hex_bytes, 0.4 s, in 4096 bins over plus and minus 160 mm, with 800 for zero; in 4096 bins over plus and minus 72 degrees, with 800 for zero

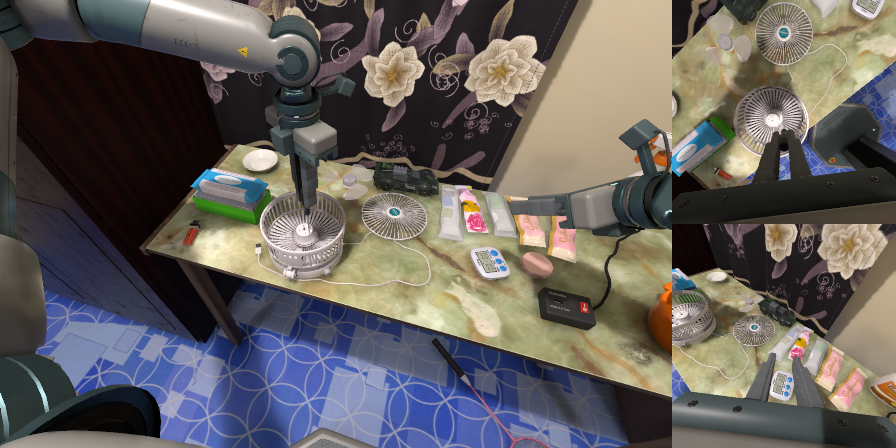R 345 401 402, -21 71 67, 95 0 30, 30. L -58 414 437, 0 100 -1, 66 0 -75, 14. Base. Head 17 48. Camera 614, 0 75 66, 100 0 0

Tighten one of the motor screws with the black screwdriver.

8008007FF800800800C398DE8198727FF8012DAFF7800800800800800
